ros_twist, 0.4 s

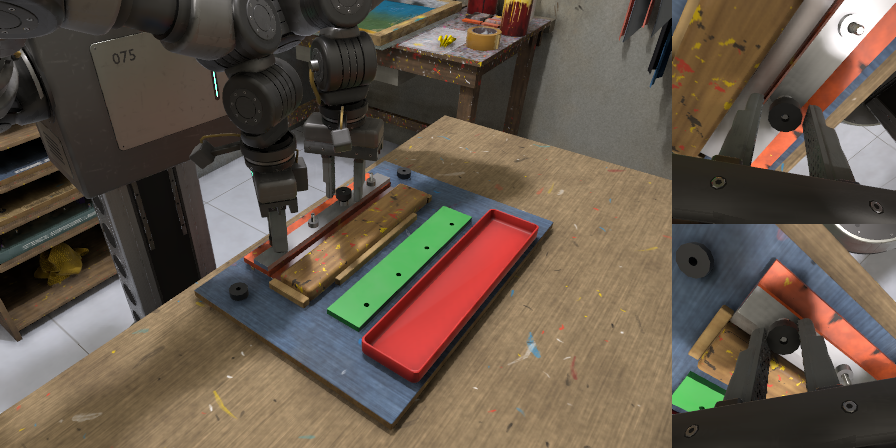R 415 -15 63, 0 0 -100, -88 47 0, 24. L 394 133 63, 0 0 -100, -85 -53 0, 34. Camera 904 -339 507, -60 54 -59, 67 74 -2

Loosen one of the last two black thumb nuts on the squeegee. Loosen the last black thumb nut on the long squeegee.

right_twist: {linear: {x: -0.001, y: -0.001, z: 0.000}, angular: {x: 0.00, y: 0.00, z: -0.16}}
right_gripper: {position: 0.000}
left_twist: {linear: {x: 0.000, y: 0.000, z: 0.000}, angular: {x: 0.00, y: 0.00, z: -0.16}}
left_gripper: {position: 0.000}
